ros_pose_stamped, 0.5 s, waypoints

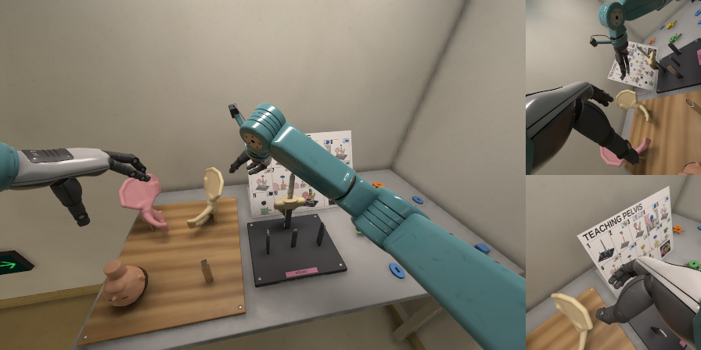R 655 -37 231, 36 59 -72, 49 -78 -39, 52, tips 15 13 125, 24 81 125, 7 81 125. L 500 210 300, 33 -2 -95, -67 70 -25, 96, tips 15 12 123, 21 -106 124, 4 -106 125. Base. Head -10 35. Camera 190 -15 534, 81 -14 -57, -17 -98 0
right_pose: {position: {x: 0.6550, y: -0.0371, z: 0.2308}, orientation: {x: -0.908, y: -0.194, z: -0.254, w: 0.271}}
right_gripper: {position: 0.0523}
right_thumb: {thumb_x: 0.0154, thumb_y: 0.0133, thumb_z: 0.1248}
right_index: {index_x: 0.0238, index_y: 0.0805, index_z: 0.1254}
right_middle: {middle_x: 0.0066, middle_y: 0.0806, middle_z: 0.1255}
left_pose: {position: {x: 0.4997, y: 0.2099, z: 0.3002}, orientation: {x: -0.380, y: 0.910, z: -0.074, w: 0.148}}
left_gripper: {position: 0.0960}
left_thumb: {thumb_x: 0.0152, thumb_y: 0.0119, thumb_z: 0.1231}
left_index: {index_x: 0.0212, index_y: -0.1056, index_z: 0.1242}
left_middle: {middle_x: 0.0041, middle_y: -0.1062, middle_z: 0.1253}
base: {forward: 0.0000, left: 0.0000, turn_left: 0.000}
head: {pan: -0.175, tilt: 0.610}

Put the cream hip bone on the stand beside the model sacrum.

right_pose: {position: {x: 0.6869, y: 0.0327, z: 0.1751}, orientation: {x: -0.902, y: -0.083, z: -0.303, w: 0.297}}
right_gripper: {position: 0.0519}
right_index: {index_x: 0.0243, index_y: 0.0806, index_z: 0.1253}
right_middle: {middle_x: 0.0066, middle_y: 0.0805, middle_z: 0.1255}
left_pose: {position: {x: 0.4998, y: 0.2099, z: 0.2998}, orientation: {x: -0.380, y: 0.910, z: -0.074, w: 0.148}}
base: {forward: 0.0000, left: -0.0001, turn_left: 0.000}
head: {pan: -0.176, tilt: 0.611}
